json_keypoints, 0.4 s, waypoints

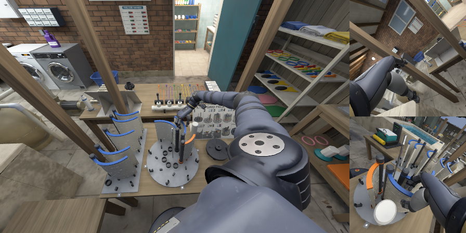R 461 -423 973, -22 16 -96, 34 94 8, 35, tips 15 22 124, 24 71 126, 6 71 126, -10 42 63, -22 39 57. L 750 288 1282, 50 -4 -87, -75 49 -45, 96, tips 15 12 123, 21 -106 124, 4 -106 125, -13 -107 122, -28 -104 102. Base. Head -40 46. Camera 112 -52 1591, 53 -45 -72, -64 -77 0
{"right": {"points": [488.0, -441.8, 1088.6, 451.7, -448.1, 971.2, 470.5, -397.0, 975.3], "thumb": [15.2, 21.8, 124.0], "index": [23.9, 71.5, 125.6], "middle": [6.1, 71.3, 125.5], "ring": [-9.9, 41.6, 63.1], "little": [-21.7, 39.0, 57.0]}, "left": {"points": [690.0, 293.6, 1386.1, 706.4, 316.7, 1255.9, 793.0, 260.0, 1308.4], "thumb": [15.0, 12.0, 123.1], "index": [21.1, -105.7, 124.2], "middle": [4.0, -106.2, 125.3], "ring": [-12.6, -106.9, 121.5], "little": [-28.1, -104.4, 102.2]}, "base": [0.0, 0.0, 0.000], "head": [-0.699, 0.803]}

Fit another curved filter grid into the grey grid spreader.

{"right": {"points": [486.6, -427.0, 1145.5, 454.3, -434.6, 1027.0, 471.5, -383.2, 1031.5], "thumb": [15.4, 21.9, 124.0], "index": [23.8, 71.7, 125.6], "middle": [6.0, 70.8, 125.5], "ring": [-9.9, 41.0, 64.6], "little": [-21.2, 38.9, 59.2]}, "left": {"points": [689.8, 293.7, 1386.2, 706.2, 316.8, 1255.9, 792.7, 260.1, 1308.4]}}
